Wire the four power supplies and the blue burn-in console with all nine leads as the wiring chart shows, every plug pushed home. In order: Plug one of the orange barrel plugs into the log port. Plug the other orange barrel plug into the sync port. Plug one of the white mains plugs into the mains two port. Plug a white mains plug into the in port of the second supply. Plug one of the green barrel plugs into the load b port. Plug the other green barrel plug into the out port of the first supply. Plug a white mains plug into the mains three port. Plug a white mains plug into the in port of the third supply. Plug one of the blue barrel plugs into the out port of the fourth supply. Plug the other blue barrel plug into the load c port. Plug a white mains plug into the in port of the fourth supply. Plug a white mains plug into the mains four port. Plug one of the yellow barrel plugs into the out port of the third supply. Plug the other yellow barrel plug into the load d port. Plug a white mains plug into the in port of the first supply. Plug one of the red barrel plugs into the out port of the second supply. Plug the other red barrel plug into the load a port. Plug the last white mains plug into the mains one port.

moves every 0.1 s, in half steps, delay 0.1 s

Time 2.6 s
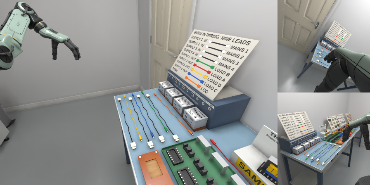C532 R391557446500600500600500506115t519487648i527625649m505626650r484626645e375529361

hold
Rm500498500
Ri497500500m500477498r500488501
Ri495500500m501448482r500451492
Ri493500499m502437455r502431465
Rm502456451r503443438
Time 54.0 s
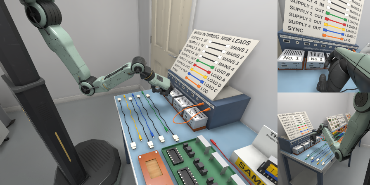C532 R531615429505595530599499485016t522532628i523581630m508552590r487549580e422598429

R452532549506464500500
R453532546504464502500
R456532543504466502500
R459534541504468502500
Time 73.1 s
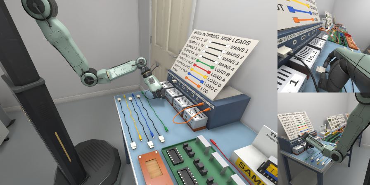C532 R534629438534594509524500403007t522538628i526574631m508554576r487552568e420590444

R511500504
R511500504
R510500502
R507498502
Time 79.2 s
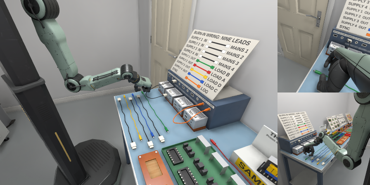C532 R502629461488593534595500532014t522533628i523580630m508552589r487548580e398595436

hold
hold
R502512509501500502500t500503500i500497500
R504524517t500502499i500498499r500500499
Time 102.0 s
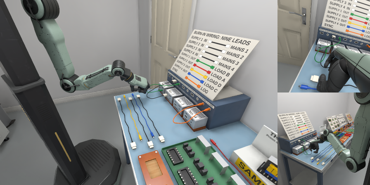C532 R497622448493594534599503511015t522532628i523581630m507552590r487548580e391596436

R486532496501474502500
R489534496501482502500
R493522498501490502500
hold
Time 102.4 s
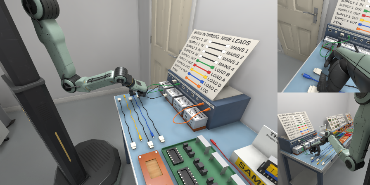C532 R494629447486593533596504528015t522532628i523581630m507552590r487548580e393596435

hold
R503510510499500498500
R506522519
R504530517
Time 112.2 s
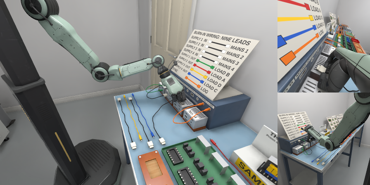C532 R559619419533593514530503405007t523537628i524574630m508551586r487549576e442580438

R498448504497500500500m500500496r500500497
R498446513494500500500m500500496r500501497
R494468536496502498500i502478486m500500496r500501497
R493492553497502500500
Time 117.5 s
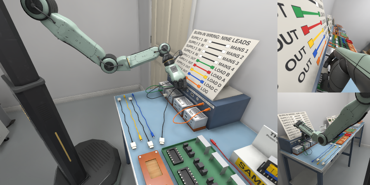C532 R564610433528596508520502402007t516539627i523575632m508554576r486551568e454570446

R493500498
R489500496
R485498495
R484500493502498499500
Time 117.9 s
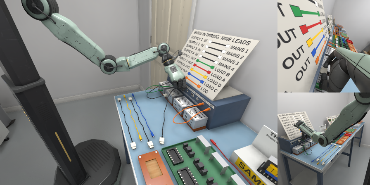C532 R563610433528596508521502402007t519538628i524574632m508554576r486551568e452571446

R485500495502496496500t504523488i505476485
R485502495499494493500
R484500493498490491500
R482502494499492493500
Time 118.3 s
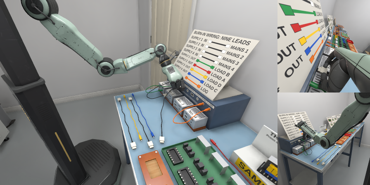C532 R559610431531595509524502403007t520538628i524574632m508554576r486551568e447575444

R486500496500494494500
hold
R499500498
hold
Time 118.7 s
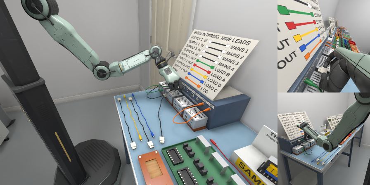C532 R556610430534593510529500404007t519538628i525574632m508554576r486551568e442579443

hold
R505498485500504500500t503523488
R511496467497508500500
R515498453497510500500
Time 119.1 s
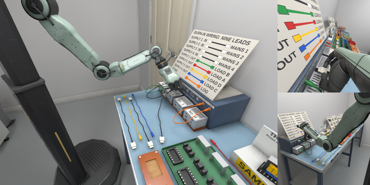C532 R557610429534594510527500404007t519538628i525574632m508554576r486551568e443579443

R515508450500510500500
R511532467
R504550489500502500500
R497548500
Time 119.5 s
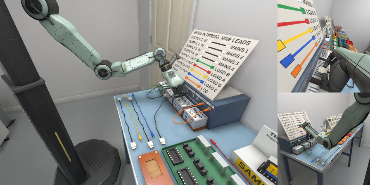C532 R560613419534594508521500402007t518539627i525574632m508554576r486551568e446577440

R498534501
R498518501
hold
hold
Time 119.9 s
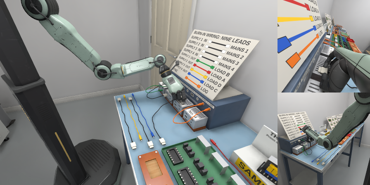C532 R560620419534594507521500402007t517539627i525574632m508554576r486551568e445578440

hold
Rt502512495i501487493
Rt500499500i500499500
Ri501500500
Ri501501500
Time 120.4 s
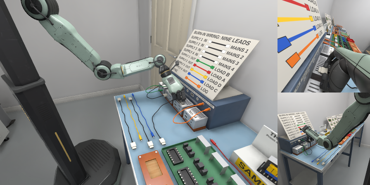C532 R560620419535594507521500402007t517538627i524574632m508554576r486551568e445578440

Rt500499500i500501500
Rt500498500i499501500
Rt500494501i499505500m500500501r500500501
Rt503491502i499508499m500499506r500498505
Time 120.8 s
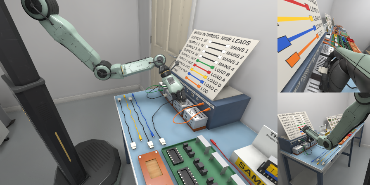C532 R560620419534594507521500402011t517536628i524576632m508554576r486551568e444578440

Rt505492502i499508499m500500507r501499506
Rt504497500i498506499m500500507r501499507
Rt502502499i498503499m500499506r500499506
Rt501503499i499501499m500499505r500499505
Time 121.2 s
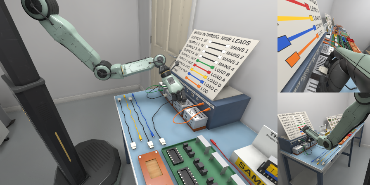C532 R560620419534594507521500402022t522528629i523585630m508554584r487550575e444578440

R499498498500498500500i499499500m500499504r500499503
R497498497503492500500i500497500
R495498497504488502500i500497501
R493498495504488502500
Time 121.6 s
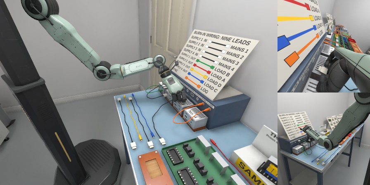C532 R559620419534594510525501403018t522531628i523583630m508552589r487548579e444578439

R495498497504490499500i500499500
Ri500499500
R500500500500500500500
hold
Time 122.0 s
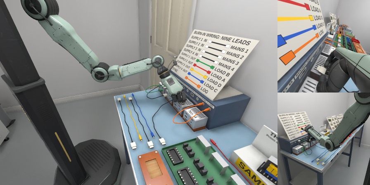C532 R559620419533593513530503405017t522531628i523582630m508552589r487548579e441580438

hold
Rt500503501i501497500
Rt500504500i501495500
Rt500504500i501495500
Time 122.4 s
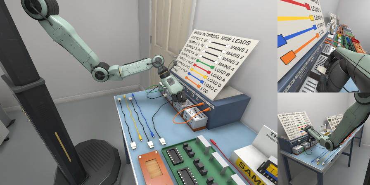C532 R559620419533594513530503405015t522532629i523580631m508552589r487548579e442580438

Rt500503500i500495500
Ri500495500
Rt500498500i500499500
Rt501506497i502492496m500500498r500500499
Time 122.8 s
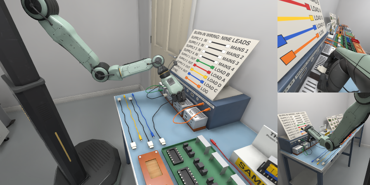C532 R559620419533594513530503405010t522535629i524575631m508552589r487548579e442580438

Rt502516492i503485491m500500496r500500496
Rt503522489i504480488
Rm500500496r500500496
R500492500t502523490i504478488m500500496r500500497
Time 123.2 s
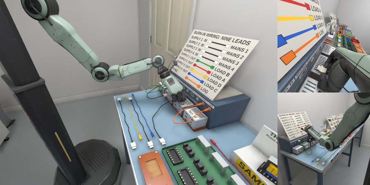C532 R559620419533594513530503405008t523536628i524574630m508553585r487548576e442580438

R500476500m500500496r500500497
R503460503497506500500t502522489i504478487m500500496r500501497
R504448507494512500500
R503454521496510498500i503478486m500500497r500501497
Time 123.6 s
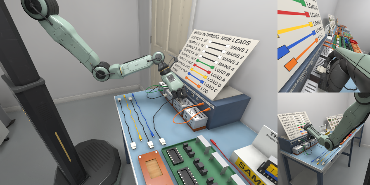C532 R559614419533594511527502404007t521537628i525574631m508553580r487549571e443579438

R495478544497500500500t505522489m500501497r500501497
R488498550498494501500
R485504544498494501500m500501498r500501498
R491504529500494500500
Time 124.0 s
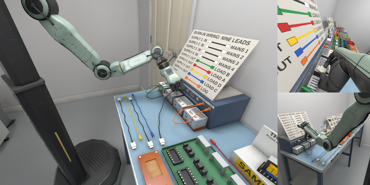C532 R557610428534594509527500404008t522537629i524574631m508554577r487550568e443578442

R498502513
hold
hold
hold
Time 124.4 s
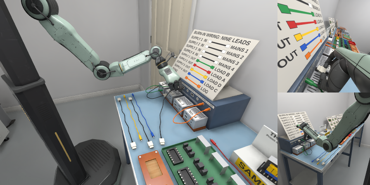C532 R557610430534594510529500404008t522537629i524574631m508554576r487551567e442579443

R503496485
R507492465
R510496447
R510506444
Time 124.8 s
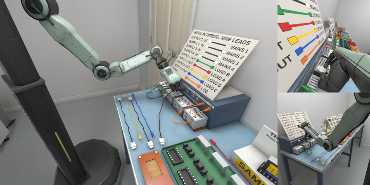C532 R558609425534594510529500404008t523537629i524574631m508554576r487551567e443579442

R506530464
R501552489
R498550501
R500534503
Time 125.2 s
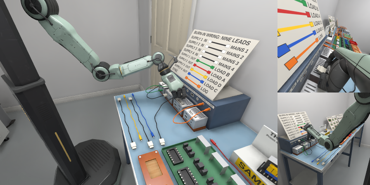C532 R559617419533594510529500404008t523537629i524574631m508554576r487551567e443579439

R498518501
hold
hold
hold
R500502500t502517492i504482490r500501500
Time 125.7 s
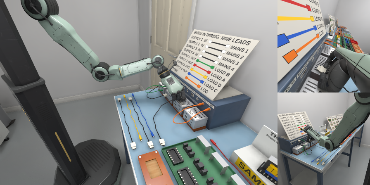C532 R559620419534594510529500404008t523537629i524574631m508554576r487551567e442580439

Rt500506498i501493497r500501500
Rt500499500i499500500r500499500
Ri498501500r500499500
Rt500499500i499501500
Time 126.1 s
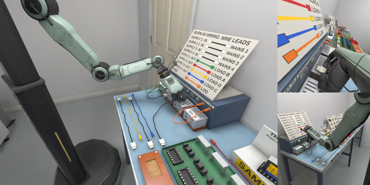C532 R559620419534594510529500404009t522536629i524574631m508554576r487551567e442580439

Rt500499500i499501500
Rt500497500i499503499
Rt500493502i499508499m500499504r500499504
Rt500494500m500499507r500499506
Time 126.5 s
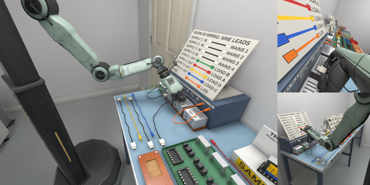C532 R559620419534594510529500404012t522534629i523576631m508554576r487551567e442580439

Rt500497500i500503500m500500507r500498508
Rt500501499m500500507r500499507
Rt500502500i500499500m500500506r500499505
Rm500499505r500500503
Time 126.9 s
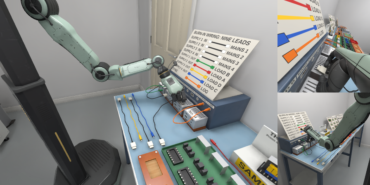C532 R559620419534594510529500404019t522529629i523582631m508553584r487548576e442580439

R500498500503504500500t500501500r500500502
R497496500506510500500
R497496500504512502500
R498498501504510502500
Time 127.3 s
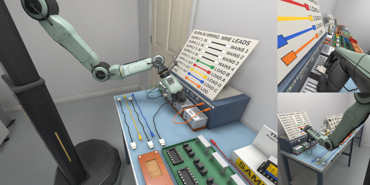C532 R559620419534594511525502403017t522531629i523582631m508552589r487548579e442579439

R500500500503506500500
R500500500
hold
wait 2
R500498500500502500500
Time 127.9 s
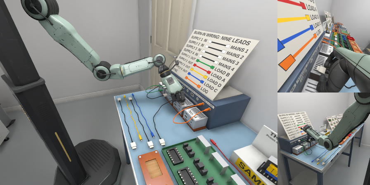C532 R558620419534593511520504402017t522531629i523582631m508552589r487548579e444578439

hold
hold
hold
Rt500503500i501496500
Rt500504500i501495500
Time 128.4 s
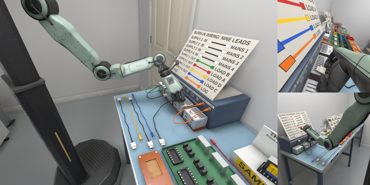C532 R559620419534593510519504402017t522531629i523582631m508552589r487548579e444578439

Rt500504500i501495500
Rt500503500i500495500
Ri500495500
Rt500499500i500499500
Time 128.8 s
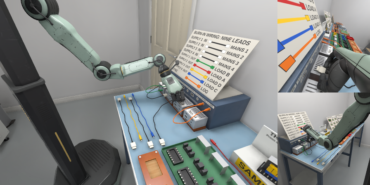C532 R559620419534593510519504402009t522535629i524575631m508552589r487548579e444578439

Rt501506496i502493496m500500499r500500499
Rt502516492i503485491m500500496r500500496
Rt502522489i504480488
Rt502520490m500500496r500500496
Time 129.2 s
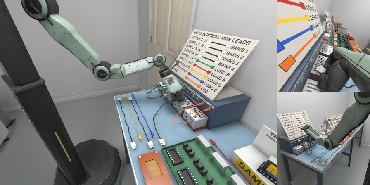C532 R559620419534593510519504402007t523537628i524574630m508552586r487548577e444578439

R500490500t502522489i505478487m500500496r500500497
R500476500m500500496r500500497
R500460500497494500500t502522489m500500496r500501497
R500448503494488500500
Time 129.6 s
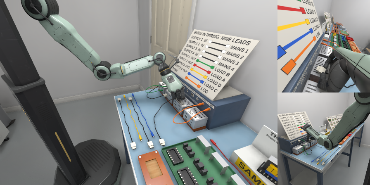C532 R559616419534593510520503402007t523537628i524574631m508552581r487548573e444578439

R497456518494486500500m500500496r500501497
R494478542497490500500
R492498552497496500500m500501498r500501497
R494506548
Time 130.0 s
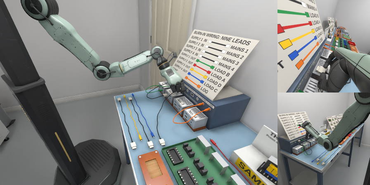C532 R558609425533594510528500404007t523537628i524574631m508552577r487550569e443579441

R495506531m500502499r500502499
R498502513
hold
R500500500503498500500
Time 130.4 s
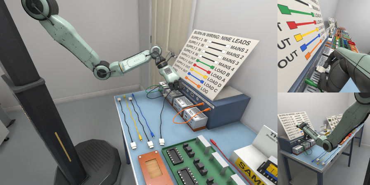C532 R557610430534594509528499404008t523537628i524574631m508554576r487552568e442579443

hold
R500500500500500500500
R504500502
R512502505503500503500
